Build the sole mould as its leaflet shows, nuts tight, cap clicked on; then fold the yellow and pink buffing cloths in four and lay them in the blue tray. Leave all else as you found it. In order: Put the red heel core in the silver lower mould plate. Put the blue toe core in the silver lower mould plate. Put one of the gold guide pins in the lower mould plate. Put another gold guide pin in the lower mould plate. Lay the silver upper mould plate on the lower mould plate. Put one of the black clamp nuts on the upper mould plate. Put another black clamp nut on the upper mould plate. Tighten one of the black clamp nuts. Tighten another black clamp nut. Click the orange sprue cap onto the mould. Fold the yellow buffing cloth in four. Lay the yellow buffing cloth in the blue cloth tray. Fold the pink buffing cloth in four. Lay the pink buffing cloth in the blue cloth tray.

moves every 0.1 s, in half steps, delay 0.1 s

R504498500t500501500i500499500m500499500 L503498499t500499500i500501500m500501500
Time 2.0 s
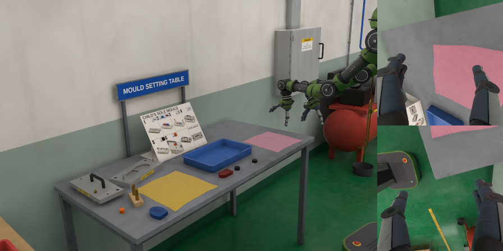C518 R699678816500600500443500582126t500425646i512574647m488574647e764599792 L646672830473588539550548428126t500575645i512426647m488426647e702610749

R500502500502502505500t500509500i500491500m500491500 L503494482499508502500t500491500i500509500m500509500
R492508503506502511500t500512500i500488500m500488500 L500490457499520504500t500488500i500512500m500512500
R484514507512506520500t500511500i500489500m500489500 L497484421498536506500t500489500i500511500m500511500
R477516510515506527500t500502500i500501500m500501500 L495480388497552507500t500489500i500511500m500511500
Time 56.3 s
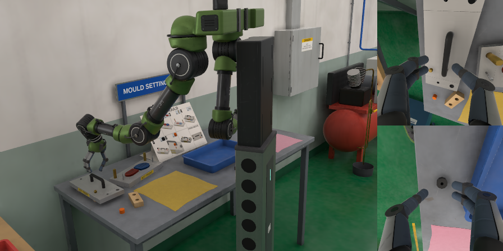C518 R586688720500600500419500558046t500468645i512531646m488531646e532630654 L375674656481597482570526566045t500532645i512470647m488469647e447614609

hold
hold
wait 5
R500518504 L503516499
R499538508 L502534501500498500500
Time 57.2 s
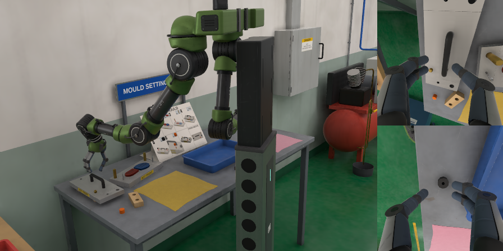C518 R586688720500600500419500558046t500468645i512531646m488531646e532630654 L375674656481597482570526566045t500532645i512470647m488469647e447614609

R496554509 L502550501
R497558507 L502556501
R498554506 L500554500
R499546502 L501546498
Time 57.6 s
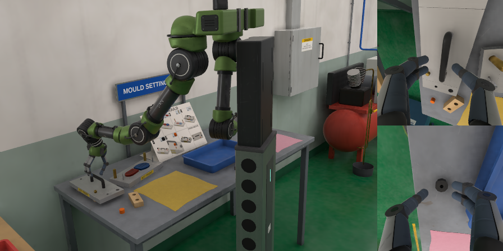C518 R586696722500600500419500558046t500468645i512531646m488531646e533631656 L375683656482597482570526567045t500532645i512470647m488469647e446613610

R500530500 L501530498
R501516498
R503506499
hold
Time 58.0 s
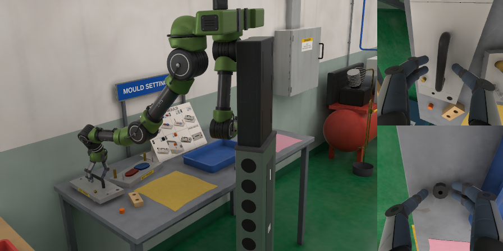C518 R585701722500600500419500558046t500468645i512531646m488531646e534631656 L375688656482597482570526567045t500532645i512470647m488469647e445613610

hold
hold
L502500501t500495500i500505500m500505500
hold
L502500501t500495500i500505500m500505500
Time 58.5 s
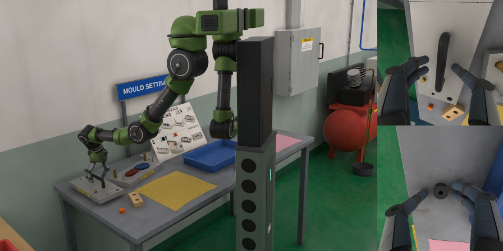C518 R585701722500600500419500558046t500468645i512531646m488531646e534631656 L375688656482597482570526567039t500529645i512473647m488472647e445613610

Lt500495500i500505500m500505500
Lt500495500i500505500m500505500
Lt500495500i500505500m500505500
Lt500495500i500505500m500505500
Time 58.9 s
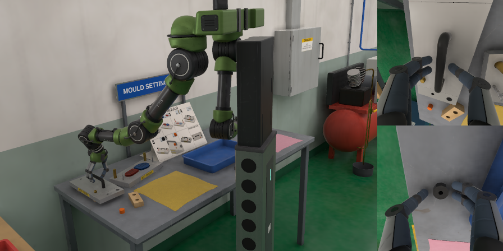C518 R585701722500600500419500558046t500468645i512531646m488531646e534631656 L375688657482597482570526567028t500523645i512478647m488478647e445613610

Lt500495500i500505500m500505500
Lt500495500i500505500m500505500
Lt500495500i500505500m500505500
Lt500495500i500506500m500505500
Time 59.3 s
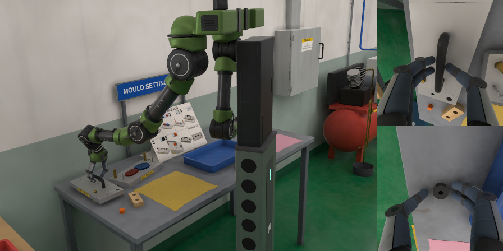C518 R585701722500600500419500558046t500468645i512531646m488531646e534631656 L375688657482597482570526567017t500517645i512484647m488483647e445613610

Lt500495500i500506500m500505500
Lt500495500i500506500m500505500
Lt500495500i500506500m500505500
Lt500495500i500506500m500505500
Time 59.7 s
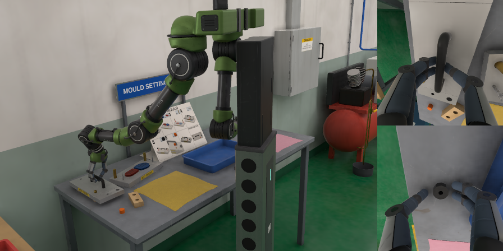C518 R585701722500600500419500558046t500468645i512531646m488531646e534631656 L375688657482597482570526567005t500512646i512490647m488489647e445613610

Lt500495500i500506500m500505500
Lt500501500m500505500
Lt500494497i500505497m500504498
Lt500483491i500513493m500511494
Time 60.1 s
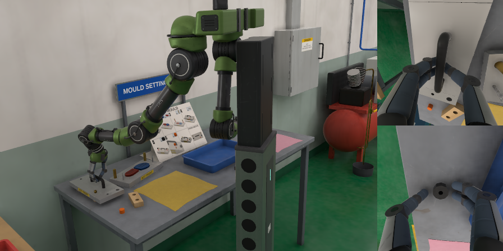C518 R585701722500600500419500558046t500468645i512531646m488531646e534631656 L375688657482597482570526567000t500510646i512495647m488493647e445613610

Lt500473484i500519489m500518490
Lt500473482i500520488m500519489
Lt500475484i500519489
Lt500477486
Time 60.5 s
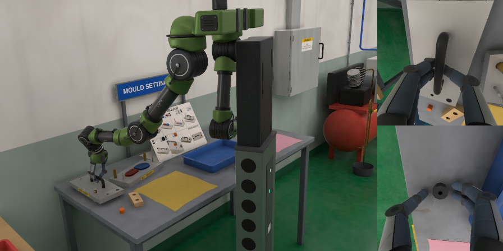C518 R585701722500600500419500558046t500468645i512531646m488531646e534631656 L375689657482597481570526567000t500504643i512498644m488498644e446613610

L501484498m500516491
L501462498t500478486
L501436498502498501500
L497410490502488501500
L494396478501474503500
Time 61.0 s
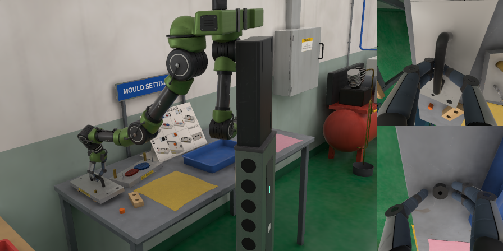C518 R585701722500600500419500558046t500468645i512531646m488531646e533631656 L375685656482597482569525568000t500503642i512498645m488498644e447614609

L491386464499456502500
L486394454500444500500t500478486m500516491
L481408445500434500500i500517490
L479428438500430500500
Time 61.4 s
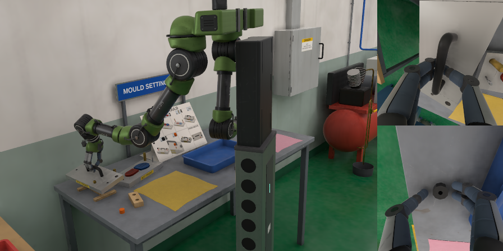C518 R585701722500600500419500558046t500468645i512531646m488531646e533631656 L372669650486597478551526582000t500503642i512499644m488498644e447616605

L477444433500430500500
L475456428500430500500
L473468422500430500500m500516491
L472478420499430502500
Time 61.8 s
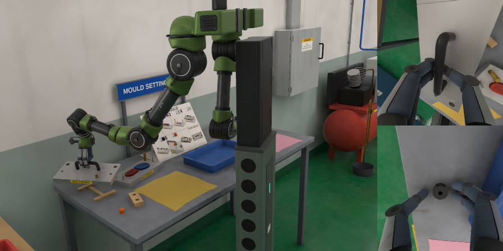C518 R585701722500600500419500558046t500468645i512531646m488531646e533631656 L368662639497597475514526596000t500503643i512499644m488498644e446617600

L470484419499430502500
L470486419499430502500
L470488417500430500500
L472486418500430500500
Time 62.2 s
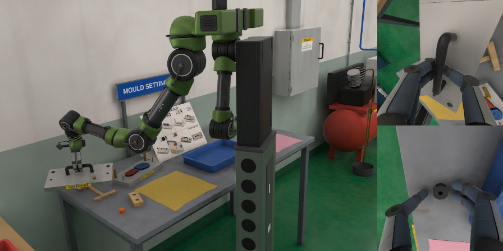C518 R585701722500600500419500558046t500468645i512531646m488531646e533631656 L363662625507597475475526593000t500504643i512499644m488498644e445617595

L472486418499430502500
L472486418499430502500
L472486418499430502500
L472484418499430502500
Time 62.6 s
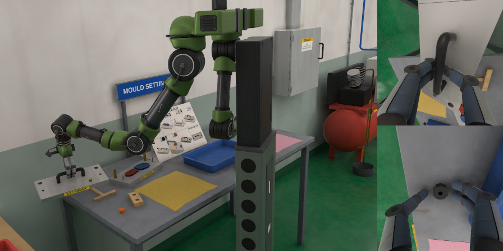C518 R585701722500600500419500558046t500468645i512531646m488531646e533631656 L357662610517597481437526573000t500504643i512499644m488498644e443617590

L472484420499432502500
L474484425499436502500
L478486437500446500500i500518490
L485486451500458500500
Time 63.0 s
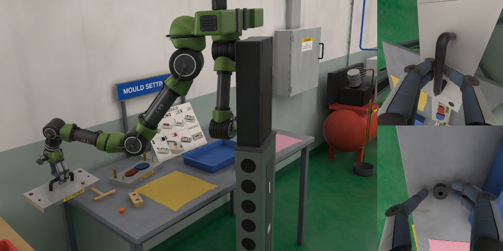C518 R585701722500600500419500558046t500468645i512531646m488531646e533631656 L352662597523597488414526545000t500504643i512499645m488499644e440615585

L492484471499474502500
hold
Lt500477485
hold
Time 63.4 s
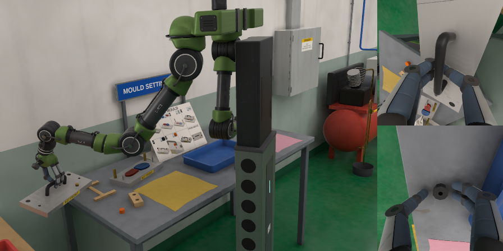C518 R585701722500600500419500558046t500468645i512531646m488531646e534631656 L351662593524597491410526534000t500504643i512499645m488499644e440615584

hold
hold
hold
hold
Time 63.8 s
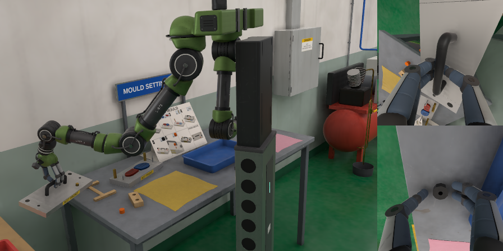C518 R585701722500600500419500558046t500468645i512531646m488531646e534631656 L351662593524597491410526535000t500504643i512499645m488499644e440615584

L505482504
hold
hold
hold
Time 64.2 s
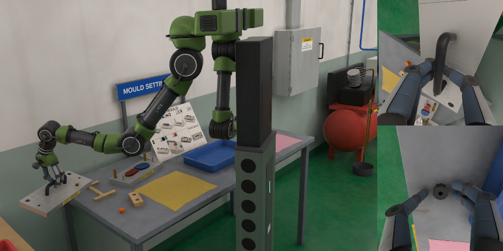C518 R585701722500600500419500558046t500468645i512531646m488531646e533631656 L351662593524597491410526535000t500504643i512499645m488498644e440615584

hold
Rt500502500i500498500m500498500 L504484501500500500500
Rt500505500i500496500m500496500
hold
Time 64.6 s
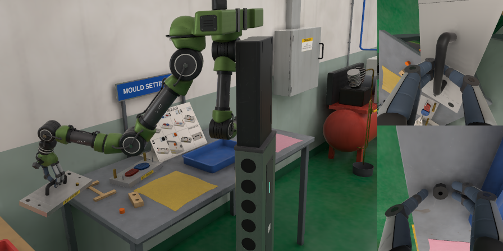C518 R585701722500600500419500558044t500469645i512530646m488530646e534631656 L351662593524597491410526535000t500504643i512499645m488499644e440615584

Rt500505500i500496500m500496500
Rt500505500i500496500m500496500
Rt500505500i500496500m500496500
Rt500505500i500496500m500496500
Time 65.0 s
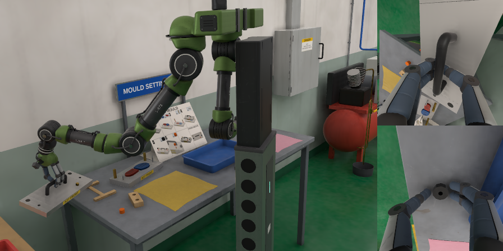C518 R585701722500600500419500558033t500475645i512525646m488525646e534631656 L351662593524597491410526535000t500504643i512499645m488499644e440615584

Rt500505500i500496500m500496500
Rt500505500i500496500m500496500
Rt500505500m500496500
Rt500499500i500496500m500501500
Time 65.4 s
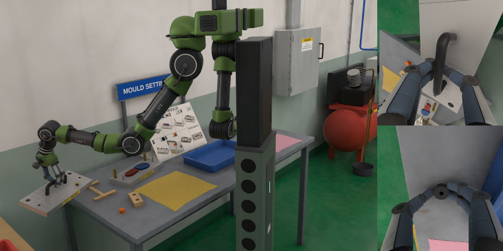C518 R585701722500600500419500558024t500480646i512521646m488522646e534631656 L351662593524597491410526535000t500504643i512499645m488499644e440615584

Rt500502499i500499500m500499500
Rt500507497i500496499m500495498
Rt500511496i500495498m500493498
hold
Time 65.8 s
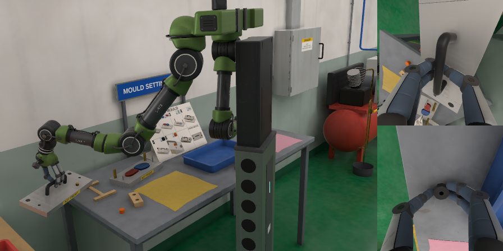C518 R585701722500600500419500558023t500481645i512520646m488521646e533631656 L351662593524597491410526535000t500504643i512499645m488499644e440615584

Rt500508497i500494498m500493498
R504500501t500507498
R503480503
R498454510499502502500
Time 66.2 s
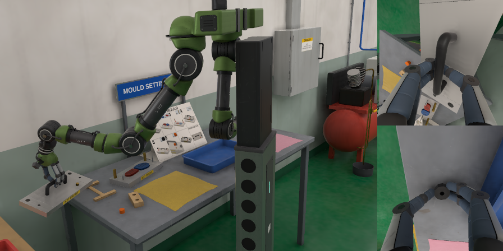C518 R585701722500600500419500558022t500482645i512520646m488521646e534631656 L351662593524597491410526535000t500504643i512499645m488499644e440615584

R488434530505520509500
R475428552514542519500
R465434568532558523500t500508497
R458440574551564523500t500509497i500493498m500491498
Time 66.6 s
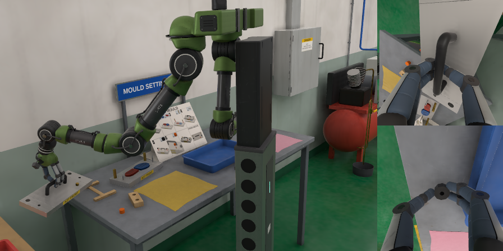C518 R582691727495600505428493569022t500482645i512520646m488521646e535632659 L351662593524597491410526535000t500504643i512499645m488499644e440615584

R456446573563568521500t500511496i500491497m500490497
R456450568567572522500
R454452568561576526500
R449452568552582531500
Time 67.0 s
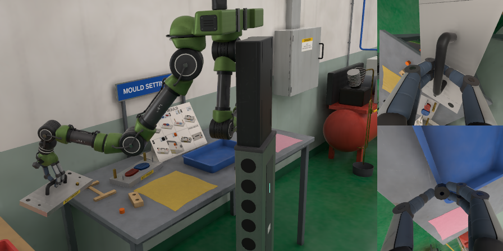C518 R574682740493591541461460583021t500482644i512520646m488521646e532630654 L351662593524597491410526535000t500504643i512499645m488499644e440615584

R440454569539588533500
R428454568523590533500
R409458561512586530500 L505484504
R389462553505580526500
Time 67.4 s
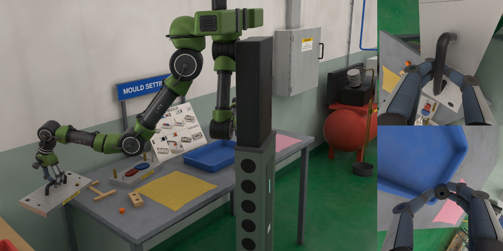C518 R563673752505580560511439579021t500482644i512520646m488521646e537630652 L351662593524597491410526535000t500504643i512499645m488499644e440615584

R372472535501572530500
R362480518498566538500
R357490501484562545500
R356496488469558552500
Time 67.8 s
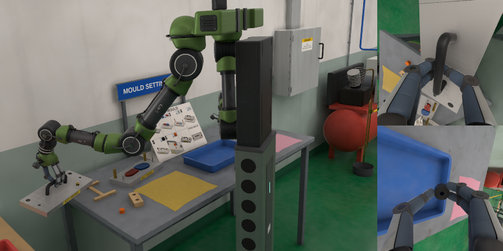C518 R539669757516582554556447564021t500482644i512520646m488521646e546631654 L351662593524597491410526535000t500504643i512499645m488499644e440615584

R357500480455552553500
R360502472446544550500
R364500463441536541500
R368500452441528530500
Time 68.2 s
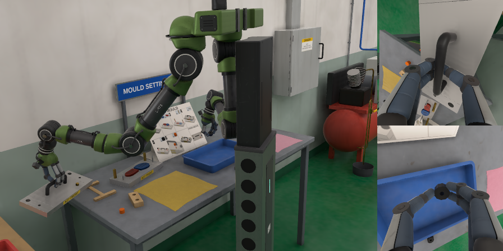C518 R518669753505595531581478555021t500482644i512520646m488521646e548633666 L351662593524597491410526535000t500504643i512499645m488499644e440615584

R372498438453524520500
R376498427470522510500
R381498416483524504500
R387496406491526501500
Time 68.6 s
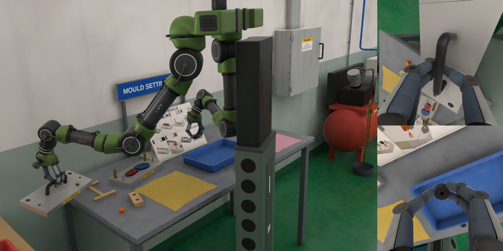C518 R496669743498600507589499545021t500482644i512520646m488521646e549634670 L351662594524597491410526535000t500504643i512499645m488499644e440615584

R392496399495528502500
R395496396497528501500
R397496397497528501500
R397496397495528502500
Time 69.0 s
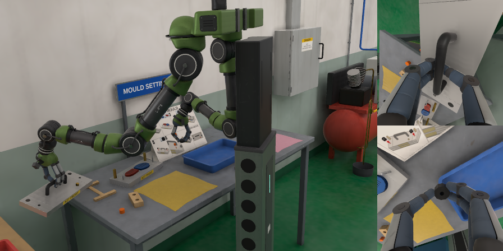C518 R478668726500600504595499530021t500482644i512520646m488521646e554634670 L351662593524597491410526535000t500504643i512499645m488499644e440615584

R397494397495528502500
R398494395495526502500
R398496395497522501500
R398496395
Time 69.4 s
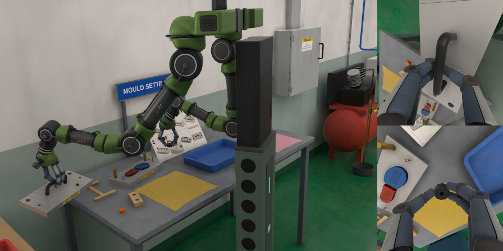C518 R458667707501600501599499514021t500482644i512520646m488521646e552634675 L351662593524597491410526535000t500504643i512499645m488499644e440615584

R398496395499498504500
R398494395497484503500
R398494395497472501500
R399494397499466502500
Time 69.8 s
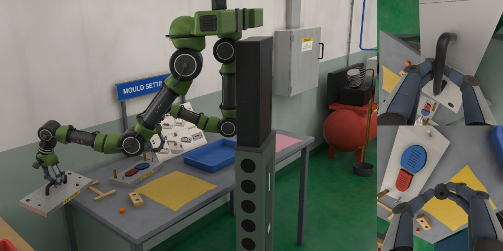C518 R442667692501600500599499517021t500482644i512520646m488521646e540634679 L351662593524597491410526535000t500504643i512499645m488499644e440615584

R399496397499464502500
R399496397499462502500
R399496397499464502500
R399494397499464502500
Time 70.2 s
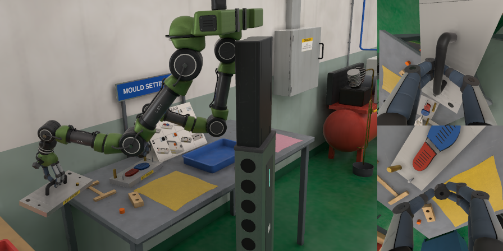C518 R424667675501600501593499536021t500482644i512520646m488521646e523632678 L351662593524597491410526535000t500504643i512499645m488499644e440615584

R399494397497464501500
R399494397497462501500
R401494398497464501500
R404494401499464502500t500510497i500491497m500490497
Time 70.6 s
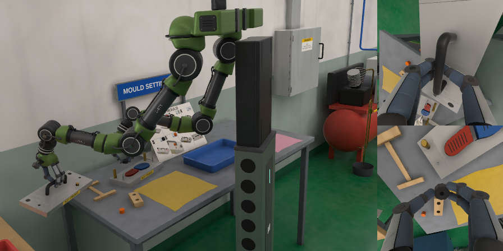C518 R407667657501600501583499555021t500482644i512520646m488521646e504625674 L351662593524597491410526535000t500504643i512499645m488499644e440615584

R417494416499470502500
R436494434499476504500
R462494459
R484494481499492502500
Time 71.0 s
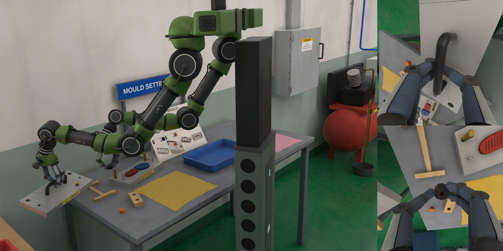C518 R392666644501600501573499568021t500482645i512519646m488521646e491617669 L351662593524597491410526535000t500504643i512499645m488499644e440615584

hold
hold
R506498500499500502500
hold
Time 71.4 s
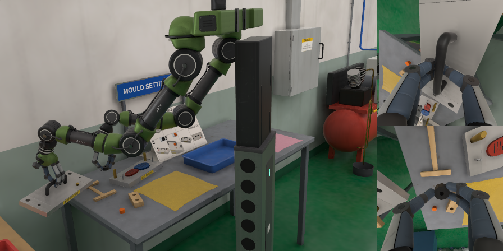C518 R391666642500600500572499570021t500482645i512519646m488521646e490616669 L351662593524597491410526535000t500504643i512499645m488499644e440615584

hold
R504496501 B500499500
B498493498
B496483495
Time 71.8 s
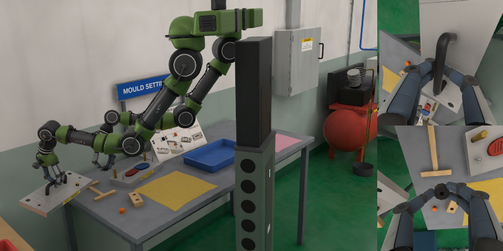C518 R391666642500600500572500570021t500482645i512519646m488521646e490616670 L351662593524597491410526535000t500504643i512499645m488499644e441615585

B493473492
B490464489
B487455487
B486448485
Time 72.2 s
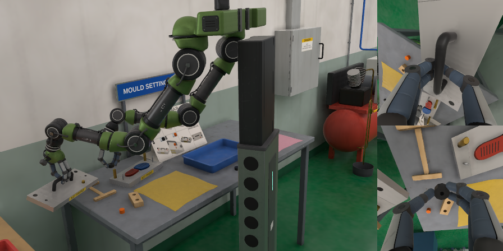C518 R400666656500600500574500568021t500482645i512519646m488521646e503617683 L359662608524597490411526537000t500504643i512499645m488498644e450616600

B484443483
B483439482
B482435481
B481433480
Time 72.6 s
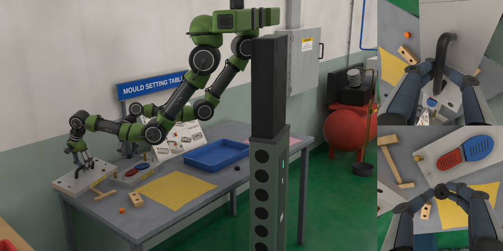C518 R419666682500600500577500564021t500482645i512519646m488521646e523616704 L376662637524597489413526541000t500504643i512499645m488498644e467615624

B481433480
B482435481
B483438482
Li500518489 B483442483
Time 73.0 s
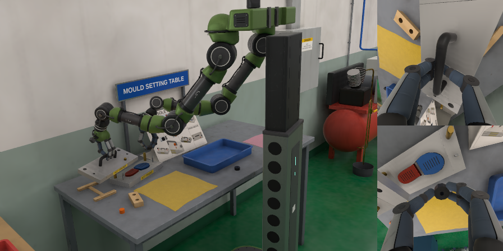C518 R443666711500600500580500559021t500482645i512519646m488521646e548616727 L398662669523597487415526546000t500504643i512499645m488498644e487615650

B485447484
B487454486
B490463489
B492472492
